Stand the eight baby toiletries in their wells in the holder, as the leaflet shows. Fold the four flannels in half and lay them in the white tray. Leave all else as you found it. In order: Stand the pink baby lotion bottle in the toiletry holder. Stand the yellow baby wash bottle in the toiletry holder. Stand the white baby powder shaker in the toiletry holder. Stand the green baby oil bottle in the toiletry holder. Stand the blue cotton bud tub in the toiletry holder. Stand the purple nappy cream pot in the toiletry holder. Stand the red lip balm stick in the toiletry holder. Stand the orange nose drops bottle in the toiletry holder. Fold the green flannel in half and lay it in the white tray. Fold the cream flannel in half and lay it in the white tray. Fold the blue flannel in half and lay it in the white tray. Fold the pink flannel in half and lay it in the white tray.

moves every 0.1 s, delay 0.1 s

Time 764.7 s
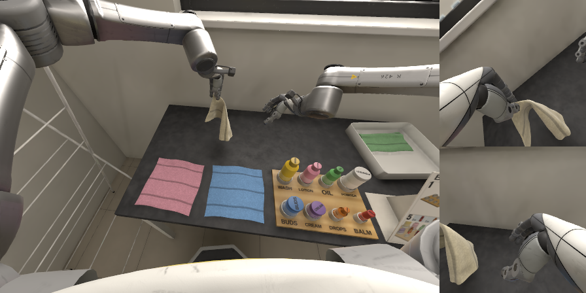C552 R548609377444582513523500597058t512513634i525588636m506588635r488589631e634531299 L498594388500600500477500403000t518453632i517438636m505439635r489445632e417517325 E496552

Lt503473486
Lt503473486
Lt503473486
Lt503473486
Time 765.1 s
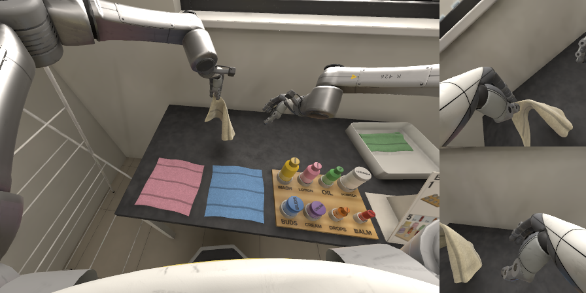C552 R548609377444582513523500597058t512513634i525588636m506588635r488589631e634531299 L498594388500600500477500403000t518453632i517438636m505439635r489445632e417517325 E496552

Lt503473486
Lt503473486
Lt503473486
Lt503473486
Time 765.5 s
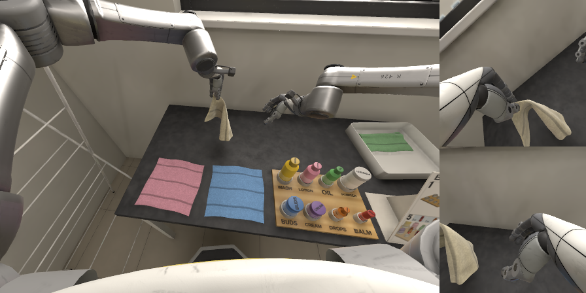C552 R548609377444582513523500597058t512513634i525588636m506588635r488589631e634531299 L498594388500600500477500403000t518453632i517438636m505439635r489445632e417517325 E496552

Lt503473486
Lt503473486
Lt503473486
Lt503473486
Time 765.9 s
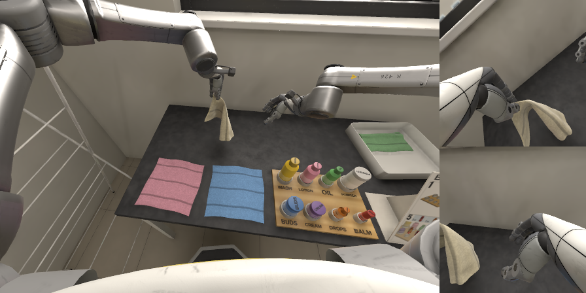C552 R548609377444582513523500597058t512513634i525588636m506588635r488589631e634531299 L498594388500600500477500403000t518453632i517438636m505439635r489445632e417517325 E496552

Lt503473486
Lt503473486
Lt503473486
Lt503473486
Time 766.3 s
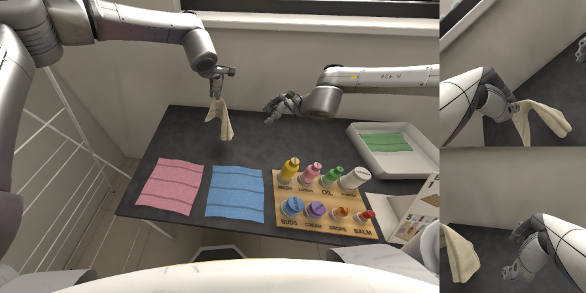C552 R548609377444582513523500597058t512513634i525588636m506588635r488589631e634531299 L498594388500600500477500403000t518453632i517438636m505439635r489445632e417517325 E496552

Lt503473486
L499500500t503473486
R499500499500500499500 L500503502t503473486
R499500499500500498500 L501506504t503473486
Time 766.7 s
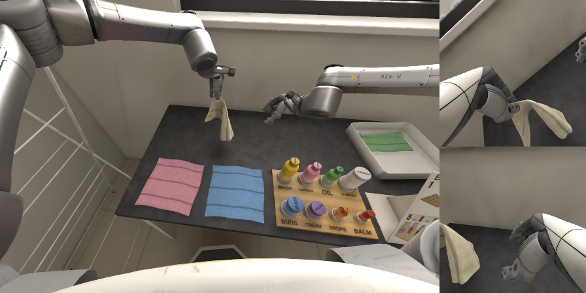C552 R548610377445582513523500597058t512513634i525588636m506588635r488589631e634531299 L498595389500600500477500403000t518453632i517438636m505439635r489445632e418517325 E496552

R499500499500499497500e496496505 L502509506t503473486
R500501499499499496500e495495506 L502512509500499500500t503473486
R500501500499499496500 L502514511t503473486
R499501500499499496500 L503515512t503473486
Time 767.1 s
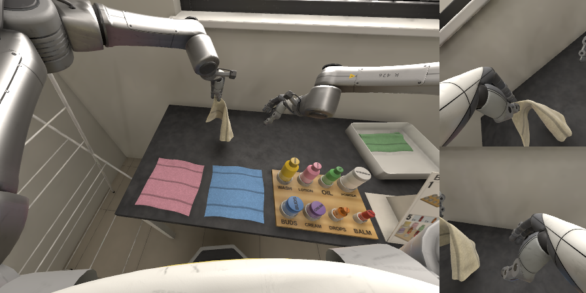C552 R549611377448585512522500597058t512513634i525588636m506588635r488589631e632530301 L499600393500600500477500403000t518454632i517438636m505439635r489445632e421522327 E496552

R499500500499500495500 L503516512t503473486
R499500499499500495500 L503516511501499500500t503473486
R499501499500499495500 L502515511t503473486
R500501499500499495500 L499515509t503473486
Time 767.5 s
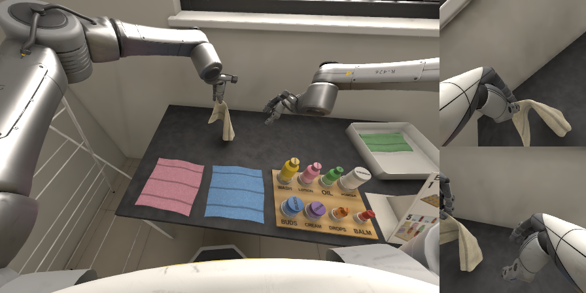C552 R549612378455589510521500598058t512513634i525588636m506588635r488589631e631529302 L501608399500600500478500402000t518454632i517438636m505439635r489445632e426528329 E496552

R500501499499499495500 L496515508t503473486
R499501499499499495500 L492515506502499500500t503473486
R499501500499499495500 L488515504t503473486
R499500500499499496500 L486514503502499499500t503473486
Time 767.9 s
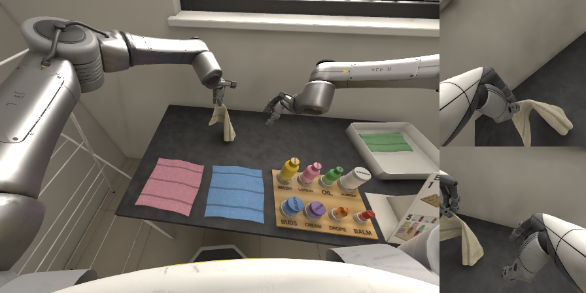C552 R550613378461592508520500598058t512513634i525588636m506588635r488589631e629528304 L498615402500600501479501402000t518454632i517438636m505439635r489445632e426533329 E496552

R499501500499499495500 L485514503502499499500t503473486
R499501499499500495500 L485514502502499500500t503473486
R499501499499500495500 L485514503502499500500t503473486
R499502500499499495500 L485515502502499500500t503473486
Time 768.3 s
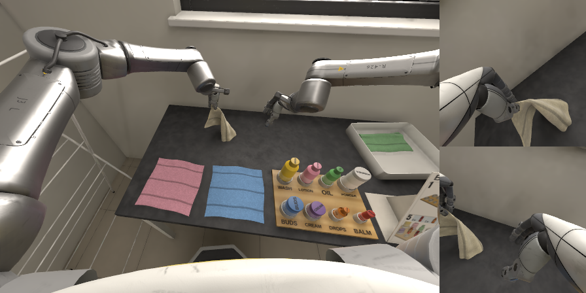C552 R550614378468594506519500598058t512513634i525588636m506588635r488589631e627527306 L492622404500600503481503402000t518454632i517438636m505439635r489445632e423537329 E496552

R498502500500499496500 L484515502502499500500t503473486
R497502500500499496500 L485515501502499499500t503473486
R495503499499499496500 L484515499503498499500t503473486
R494504499499499496500 L484515498503498499500t503473486
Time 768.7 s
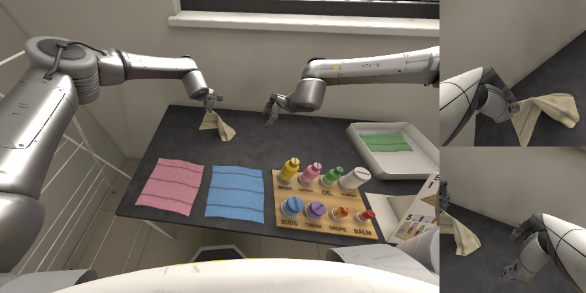C552 R550615379473596505518500598059t512513634i525588636m506588635r488589631e624527309 L487628406501600506482506402000t518454632i517438636m505439635r489445632e420540328 E496552

R492505499500498496500 L485515498503499500500t503473486
R491506500500498496500 L485515497503499500500t503473486
R490507500500499496500 L485515497503498500500t503473486
R490508500500499496500 L485515497503498499500t503473486
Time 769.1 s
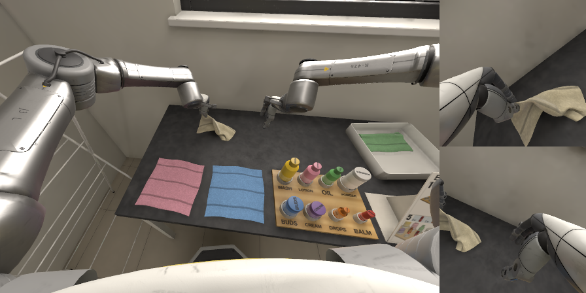C552 R547618379479598504515499599059t512513634i525588636m506588635r488589631e621528313 L480636405501599511485511402000t518454632i517438636m505439635r489445632e416544328 E496552

R489508499500498496500e485503513 L485515496503498499500t503473486
R488507499500498497500 L485515495503498500500t503473486
R488507499500498497500 L486514493503498500500t503473486
R489508499499498496500 L487514491503498500500t503473486
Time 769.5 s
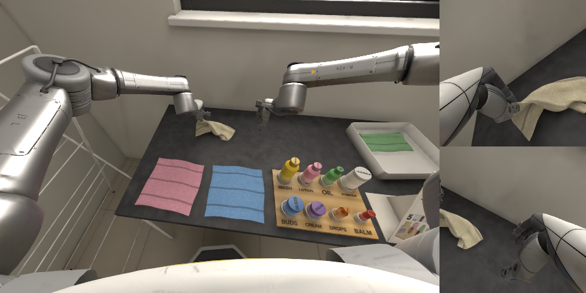C552 R543621379483598503513499599059t512513634i525588636m506588635r488589631e616529317 L475642404502599515487515402000t518454632i517438636m505439635r489445632e412548326 E496552

R489508499499498496500 L488514489t503473486
R488507500500498497500 L488514488502499500500t503473486
R489508500500499497500 L488514487502498500500t503473486
R489508499500499496500 L489514486502498500500t503473486
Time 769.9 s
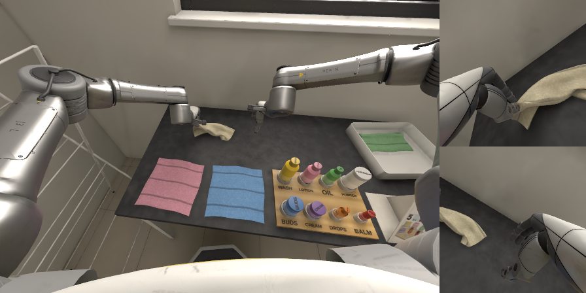C552 R538625380488599502510500600059t512513634i525588636m506588635r488589631e610531322 L469648400502598518489518402000t518454632i517438636m505439635r489445632e407552324 E496552

R489507500500498496500 L489514486502498500500t503473486
R489507500500498497500 L490514486501498500500t503473486
R488508499500498497500 L491513485499498500500t503473486
R489508499500498497500 L492512484498498500500t503473486
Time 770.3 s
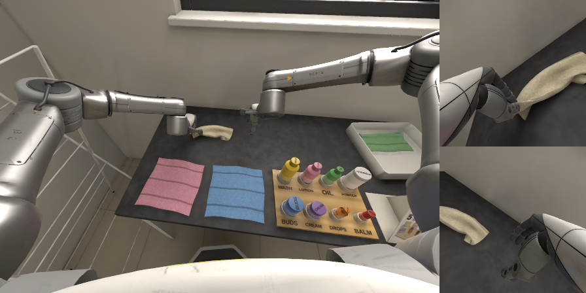C552 R534629380493600501507500600059t512513634i525588636m506588635r488589631e604534326 L465655395501598519492519402000t518454632i517438636m505439635r489445632e403557322 E496552

R489508500500498497500 L494511483497498501500t503472486
R490507500500499497500 L495511484496498501500t503472486
R491505499500499497500 L496509486496499500500t503472485m500511495e501502500
R494504499500499498500 L497506489497499500500t503472485e502499501
